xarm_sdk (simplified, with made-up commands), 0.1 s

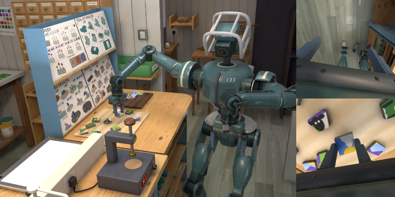R 279 -578 73, 0 0 -100, -99 16 0, 41. L 537 216 211, 0 0 -100, 0 -100 0, 110. Base. Camera 1554 583 886, -74 -54 -39, -57 82 -5
right.set_servo_cartesian([279.2, -577.6, 72.9, -180.0, -0.1, -99.4])
right.set_gripper_position(314)
left.set_servo_cartesian([537.2, 215.5, 210.6, 180.0, 0.0, 0.1])
left.set_gripper_position(850)
base.move(0.0, 0.0, 0.0)

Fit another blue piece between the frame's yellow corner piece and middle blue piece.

right.set_servo_cartesian([239.5, -606.7, 79.9, -180.0, -0.1, -109.4])
right.set_gripper_position(285)
left.set_servo_cartesian([537.1, 215.3, 210.7, 180.0, 0.0, 0.1])
base.move(-0.1, 0.0, 0.0)
